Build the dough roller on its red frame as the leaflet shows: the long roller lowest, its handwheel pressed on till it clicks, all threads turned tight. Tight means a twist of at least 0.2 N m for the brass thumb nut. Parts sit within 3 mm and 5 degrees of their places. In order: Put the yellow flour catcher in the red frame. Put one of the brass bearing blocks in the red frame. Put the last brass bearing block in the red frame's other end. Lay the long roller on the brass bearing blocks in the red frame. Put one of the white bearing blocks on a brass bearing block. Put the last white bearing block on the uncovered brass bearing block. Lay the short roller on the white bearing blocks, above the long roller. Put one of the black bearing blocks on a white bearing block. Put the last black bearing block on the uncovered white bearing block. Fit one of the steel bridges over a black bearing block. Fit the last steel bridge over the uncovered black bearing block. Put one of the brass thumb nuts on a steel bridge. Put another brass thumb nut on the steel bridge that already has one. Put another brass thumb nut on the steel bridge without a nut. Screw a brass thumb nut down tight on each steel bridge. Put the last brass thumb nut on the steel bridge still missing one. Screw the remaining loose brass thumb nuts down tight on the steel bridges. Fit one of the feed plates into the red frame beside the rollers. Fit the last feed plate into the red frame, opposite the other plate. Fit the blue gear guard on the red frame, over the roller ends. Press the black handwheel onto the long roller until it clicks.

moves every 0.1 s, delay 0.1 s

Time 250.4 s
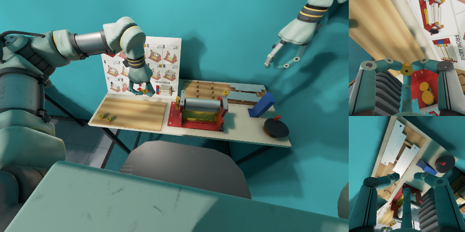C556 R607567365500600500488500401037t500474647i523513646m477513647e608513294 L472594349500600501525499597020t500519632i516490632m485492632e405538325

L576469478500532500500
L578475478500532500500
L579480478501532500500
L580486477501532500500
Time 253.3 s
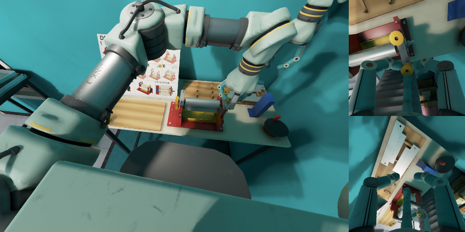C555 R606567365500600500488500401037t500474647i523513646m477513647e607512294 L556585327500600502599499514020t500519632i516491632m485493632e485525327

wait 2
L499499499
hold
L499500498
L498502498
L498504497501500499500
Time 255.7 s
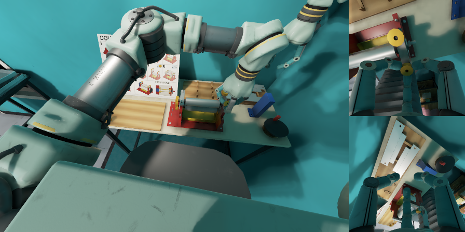C555 R606567365500600500488500401037t500474647i523513646m477513647e607513294 L555590327501600503599499514024t500521632i517490633m483492632e484528328

Lt500503500m496497500
L498497499t500502500i503498500m497497500
L495487499t500502500i503498500m497497500e499497500
L489478499500498500500
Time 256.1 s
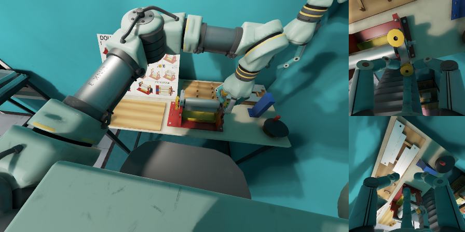C555 R606567365500600500488500401037t500474647i523513646m477513647e607512294 L555590327501600503599499514033t500525632i521488633m479488632e484528328

L470477500500493500500
L448484500500488500500
L428492500499483499500
L416496501499481499500
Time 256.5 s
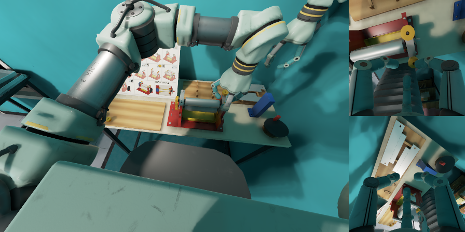C555 R606567365500600500488500401037t500474647i523513646m477513647e606512294 L549584327501600503598499519038t500527632i523487633m477486632e477525330

L411498501499479500500e416507514
L410499500499479500500e414509508
L410499500499479501500
L410500500499479501500
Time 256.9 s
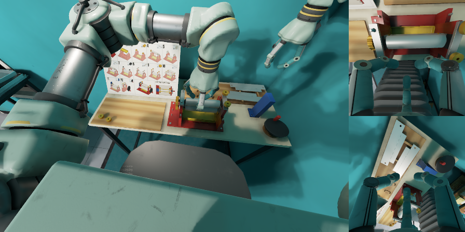C556 R606567365500600500488500401037t500474647i523513646m477513647e607512294 L523583328502600503592497539038t500527632i524487633m477486632e453526335

L410502500499479501500
L410504500499479500500
L410508500499479500500
L411512501499479500500
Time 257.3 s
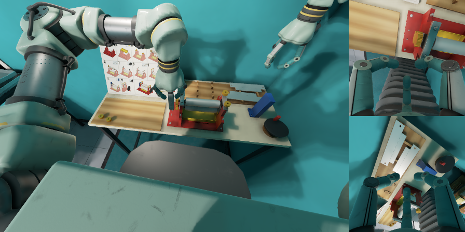C555 R607567365500600500488500401037t500474647i523513646m477513647e607513294 L495584328501600502581498559038t500527632i524487633m477486632e425528332

L412516500499478501500
L413519500499479501500
L413520500499479501500
L413520501499479500500
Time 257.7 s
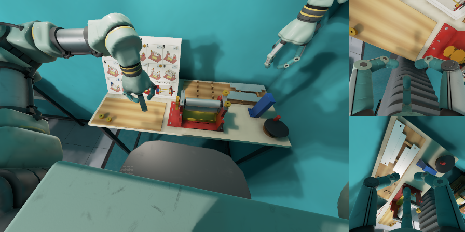C555 R607567365500600500488500401037t500474647i523513646m477513647e608513294 L468589329501600502565498576038t500527632i524487633m477486632e398534320

L413520500499479500500
L415521500499479500500
L419522500499479501500
L427524500500481501500
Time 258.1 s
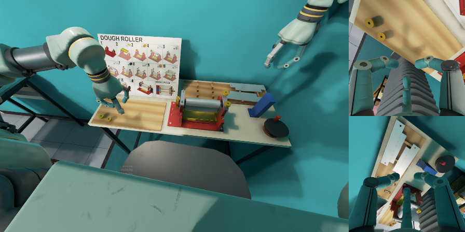C555 R607567366500600500488500401037t500474647i523513646m477513647e608513294 L441595329501600500546499589038t500527632i524487633m477486632e376540300

L446528500500486501500
L466531499
L484528499
L495521499
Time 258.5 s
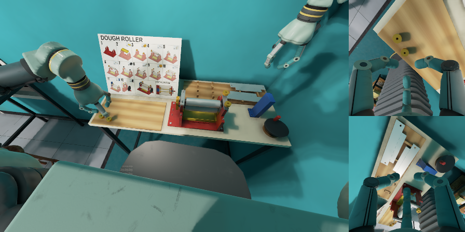C555 R607567366500600500488500401037t500474647i523513646m477513647e608513295 L422604330501600500530500595038t500527632i524487633m477486632e367545285

L499511499
L501504499
hold
hold
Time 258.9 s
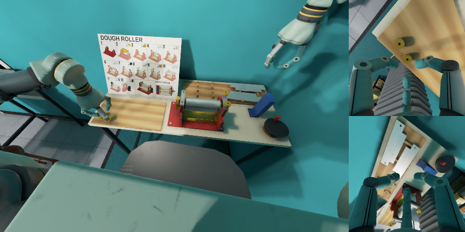C555 R607567366500600500488500401037t500474647i523513646m477513647e608513295 L420610330500600500530500596038t500527632i524487633m477486632e366547284

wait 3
L502498499
hold
L502498499
hold
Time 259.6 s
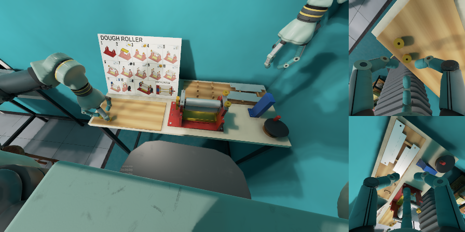C555 R607567366500600500488500401037t500474647i523513646m477513647e608513295 L420610330500600500530500596038t500527632i524487633m477486632e366547284

hold
L501509499
L501519498
L501528498
L501530498500499500500
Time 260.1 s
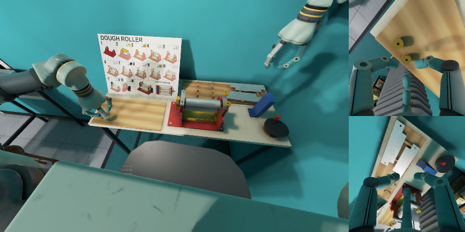C555 R607567366500600500488500401037t500474647i523513646m477513647e608513295 L421612330500600500530500595038t500527632i524487633m477486632e367547284

L501525499
L501518499
L500510499
hold
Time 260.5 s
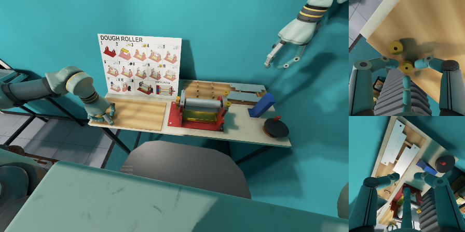C555 R607567366500600500488500401037t500474647i523513646m477513647e608513295 L421621330500600500529500596038t500527632i524487633m477486632e367549285

hold
Lt500494500i496502500m503502500
Li495503500m504502500
Lt500495500
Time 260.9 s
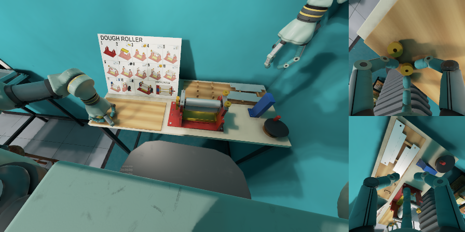C555 R607567366500600500488500401037t500474647i523513646m477513647e608513295 L421622330500600500529500596036t500525633i523487633m477487632e367550285

Lt500497500i495503500m504502500
Lt500498500i495503500m504502500
Lt500497500i495503500m504502501
Lt500501500i500500499m504503501
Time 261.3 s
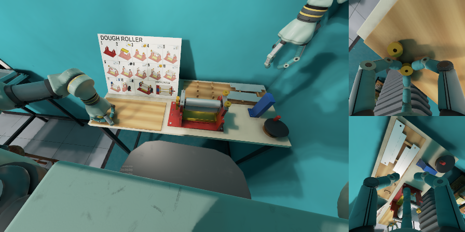C555 R607567366500600500488500401037t500474647i523513646m477513647e608513295 L421622330500600500529500596024t500520633i517490633m482489632e367550285

Lt500501500i498501499m500501500
Lt500498498i495503497m503502497
Lt500496497i493504496m505502496
Lt500497498i495503497m504502497
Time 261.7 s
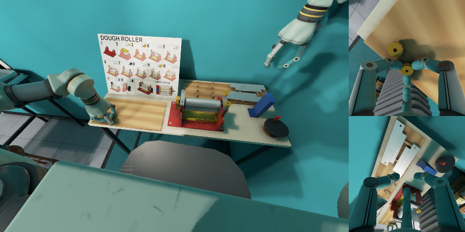C555 R607567366500600500488500401037t500474647i523513646m477513647e608513295 L421622330500600500529500596022t500520633i516491633m483491633e367550285

Li495503497
Lt500497499m504502498
hold
hold
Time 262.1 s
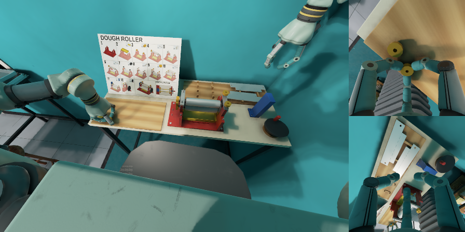C555 R607567366500600500488500401037t500474647i523513646m477513647e608513295 L421622330500600500529500596021t500519632i515492633m484491632e367550285

R496500496500492500500 L503489499500499500500
R492500494500483500500 L508479499500496500500
R485501491500471500500 L524471500500486500500
R479502488500461500500 L541468500500473501500e518492535
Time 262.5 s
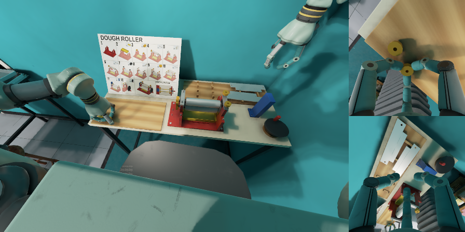C555 R606567365500600500494500400037t500474647i523513646m477513647e608512294 L421620330500600500528500596021t500519632i515492633m484491632e367549285

R475503486500453500500 L558467501500462501500e529492550
R473504485500448500500 L569466502500454501500t500497498i494503496e538492559
R472504485500446500500 L574466502500451500500t500496498i493503496m506502497e548492563
R471505485500446500500 L577466501500449500500i492504495
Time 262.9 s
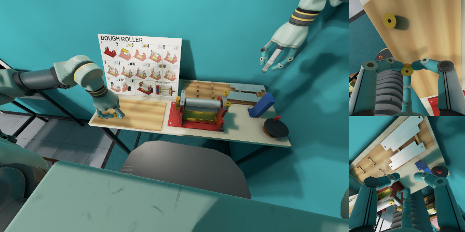C555 R599569362500600500538500408037t500474647i523513646m477513647e610511292 L436611330500600500495500600021t500519632i515492632m484491632e374547297

R471504485500446500500 L577466501500449499500m506503497
R471503485500446501500 L577466501500449499500t500496498
R471503484500446501500 L576466501500449499500
R471504484500445501500 L576466501500448500500
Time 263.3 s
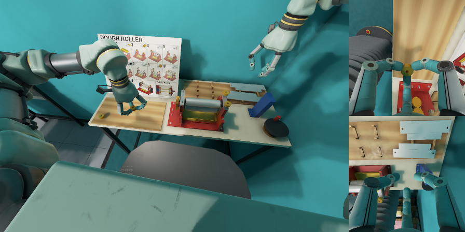C555 R589570358501600500583500444037t500474647i523513646m477513647e611510290 L459600331500600500444500583020t500519632i514492632m483491632e391545316

R470504484500445500500 L577465501500448500500
R470504485500445500500 L577466501500448500500
R470503485500446500500 L575466501500450499500
R470504485500446500500 L572468500500452499500
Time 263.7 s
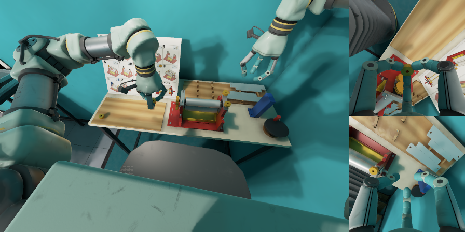C555 R580572353500600500600500500037t500474647i523513646m477513647e611509289 L483590332499600500409499541020t500519632i514492632m483491632e414542330

R470504485500446500500 L563471500500457499500
R470504485500445500500 L553477500500463500500
R470503485500445500500 L538488500500473500500
R470503485500446500500 L525498500501482500500
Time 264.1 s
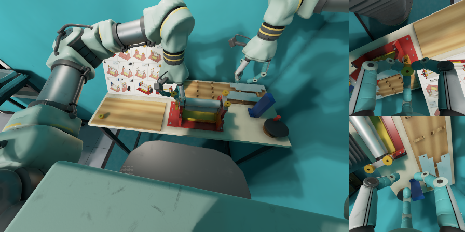C555 R571573349500600500583500555037t500474647i523513646m477513647e610508290 L504581332500600500400500494020t500519632i514492632m483491632e436539336

R471503486500448500500 L514508499501490499500
R472504487500451500500 L506513499t500498499i495502498m504502498
R477505489500459500500 L502514499
R482506491499468500500 L500512499
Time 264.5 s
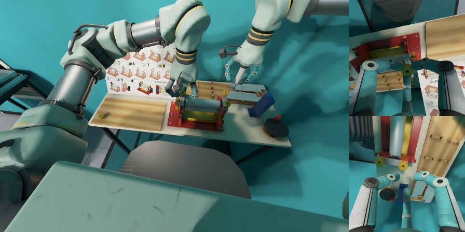C555 R562575345500600501540499592037t500474647i523513646m477513647e608507291 L511582333500600500403500477020t500519632i514492632m483491632e443541337

R489508494499480500500 Li495502497
R494509496
hold
hold
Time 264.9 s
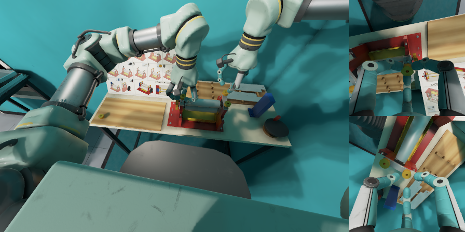C555 R558577343500600500512500599037t500474647i523513646m477513647e606508293 L511585333500600500403500477021t500519632i514491632m483491632e443543337

L499499499
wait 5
R500499499
L498499499
R500499500
hold
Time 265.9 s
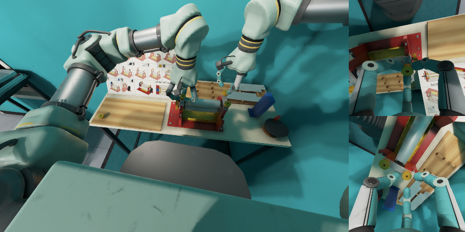C555 R558578343500600500512500599037t500474647i523513646m477513647e606509293 L511585333500600500403500477021t500519632i514491632m483491632e443543337

R500499499
hold
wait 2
R499500499 L500500498
R499502499 L500502498501500500500
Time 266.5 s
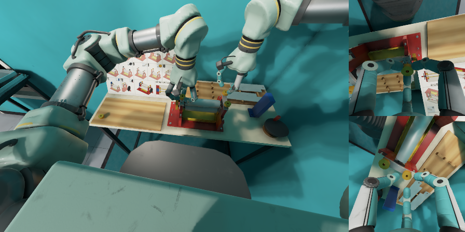C555 R558579343500600500512500599037t500474647i523513646m477513647e607509293 L510585333500600500403500477021t500519632i514491632m483491632e443544337

R499504499 L500504497
R499505499 L499505498
R500506499 L499505498
R500506499 L499506499
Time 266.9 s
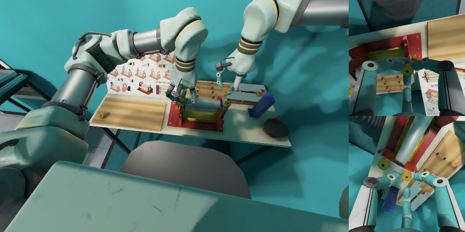C555 R558580343500600500512500599037t500474647i523513646m477513647e607510293 L511587332500600501403500477021t500519632i514491632m483491632e443544337

R500506498 L499506499
R499506498 L500506499
R499506499 L500504499
R499506499
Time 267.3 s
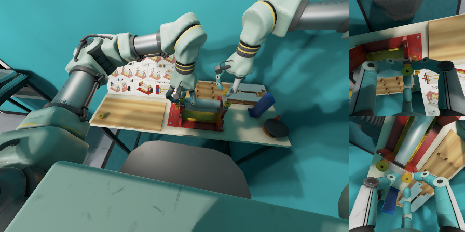C555 R558582343500600500512500599037t500474647i523513646m477513647e607511294 L510589332500600501403500477021t500519632i514492632m483491632e443546337

R500506499
R500506499 Lt500496498i495503497m506501497
R500506499 Li494503496m507502497
R500506499 Lt500495497i493503495m507502496
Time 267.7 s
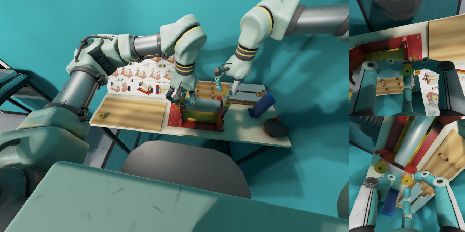C555 R558585343500600500512500599037t500474647i523513646m477513647e607512294 L511589332500600501403500477021t500520632i515492632m483491632e443547337

hold
R500502499 Li493503496
hold
hold
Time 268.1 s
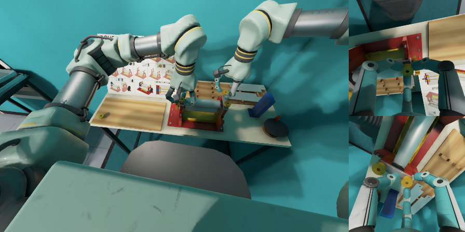C555 R558586343500600500512500599037t500474647i523513646m477513647e608513295 L510589332500600501403500477020t500519632i514492632m484491632e443547337

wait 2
Rt500505500i496498500m504498500 Lt500493496i491504494m509504495
Li490505494
Rt500505500i496498500m504497500
Rt500505500i496498500m504497500
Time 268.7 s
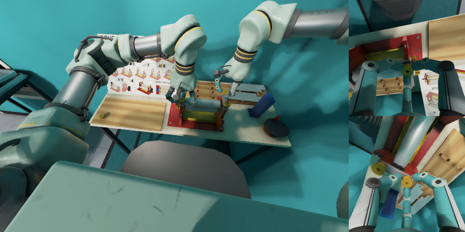C555 R558586343500600500512500599029t500478647i520511647m480511647e608513295 L510589332500600501403500477020t500519632i514492632m484492632e443547337

Rt500505500i496498500m504497500
Rt500501500i496498500m505498500
Rt500499500i496498500m502499500
Rt500504498i496498498m504498498
Rt500510496i491495495m510494495
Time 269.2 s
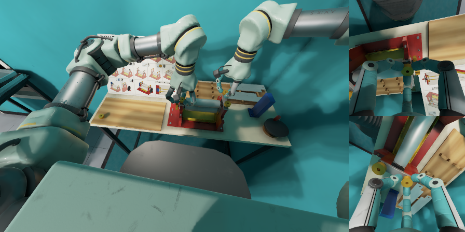C555 R558586343500600500512500599022t500481647i516509647m484509647e608513295 L510589332500600501403500477020t500519632i514492632m484492632e443547337

Rt500512495i489494493m512493493
R499499499501506500500i489494494 L500499500500506500500
R499499499501518500500t500510496m511494494 L499499500499518500500
R499499499501535500500 L499499500499536500500
R499499499500553500500i489493494m512494494e498501502 L499499500499554500500
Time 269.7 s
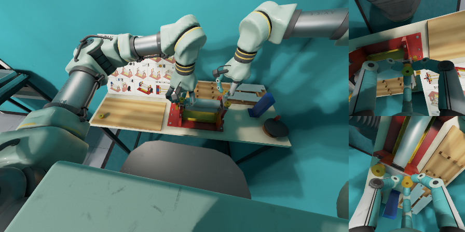C555 R558586343500600500521500598020t500482646i516509646m485508646e608514295 L510590333500600501401500486020t500519632i514492632m484492632e442546337

R499499499500566500500m511494495 L499499500500568500500m510504494
R499499500500573500500i489494495 L499499500500576500500
R499499500500576500500i488493494m511493494 L500499500500580500500
R500499500500577500500t500511495i487492493m513492493 L500499500500581500500
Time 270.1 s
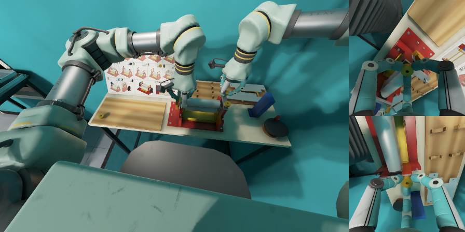C555 R558586343500600500578500563020t500482646i516509646m485509646e608514295 L510590333500600500415500553020t500519631i514492632m484492632e441541337

R500499500500578500500t500513494i485491492m515491491 L500499500500581500500
R500499499501578500500m516491491 L500499500500581500500
R500499499501578500500 L500499500500581500500
R500499499501578500500 L500499499500581500500
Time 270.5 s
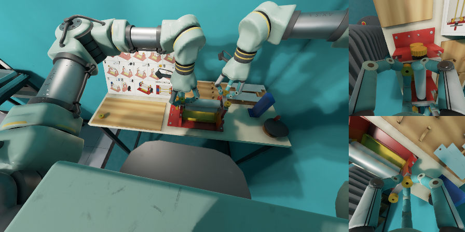C555 R558586343500600500599500485019t500483646i516509646m485508646e608515295 L510590333500600500485500599020t500519631i514492632m484492632e440534336

R500499499500578500500 L500499499500580500500
R500499499500578500500 L500499499500580500500
R500499499500578500500 L500499499500580500500
R500499499500578500500 L500499499500580500500
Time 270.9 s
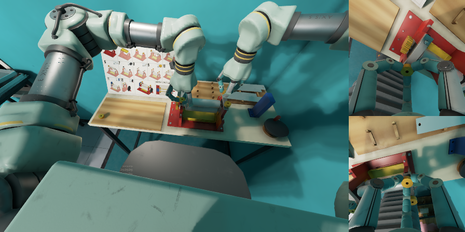C555 R558587343500600500555500417019t500483646i516509646m485508646e609517295 L510590333500600500565500576020t500519631i514492632m484491632e440529335

R501499499500578500500 L500499499500580500500
R500499499500578500500e500505502 L500499499500580500500
R500499499500578500500 L500499498500581500500
R500499498500578500500 L500499498500581500500
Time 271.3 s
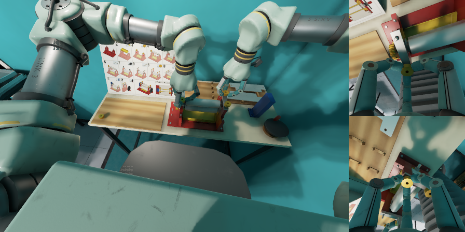C555 R558587343500600500476500403019t500483646i516509646m485508646e610519296 L510590333500600500600500500020t500519631i514492632m484492632e441524334

R500499498500578500500 L500499498500581500500
R500499498500578500500 L500499498500580500500
R500499498500578500500 L500499499500580500500
R500499498500578500500 L500499499500580500500
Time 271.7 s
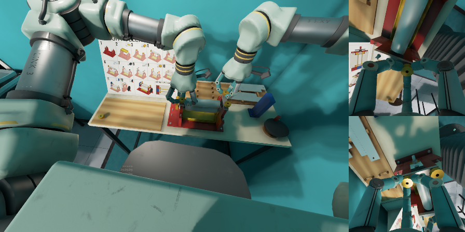C556 R558587343500600500412500453019t500483646i516509646m485508646e610521296 L510590332500600500565500424020t500518631i514491632m484492632e441520333

R500499498500578500500 L499499499500580500500
R500499498500578500500 L499499499500580500500
R499499498500572501500 L499499499500574500500
R499499499500561500500 L499499499500562500500i490506493m510503495
